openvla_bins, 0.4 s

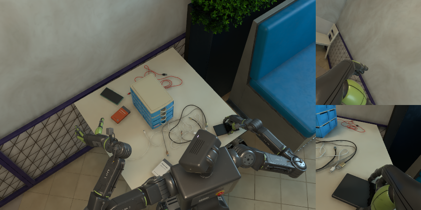R 422 136 1991, -38 55 74, -28 -83 48, 46, tips 17 5 125, 15 87 126, 7 45 63, -10 43 56, -22 42 51. L -306 86 1459, -29 -63 73, 94 -31 11, 96, tips 15 12 123, 21 -106 124, 4 -106 125, -13 -107 122, -28 -104 102. Base. Camera 1812, -2 -50 -86

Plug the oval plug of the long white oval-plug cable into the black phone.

103 120 134 128 125 123 81 130 128 128 128 128 128 128 128 128 128 128 128 128 128 128 128 128 128 128 128 128 255 128 128 128 128 128 128 128 128 128 128 128 128 128 128 128 119 118 121
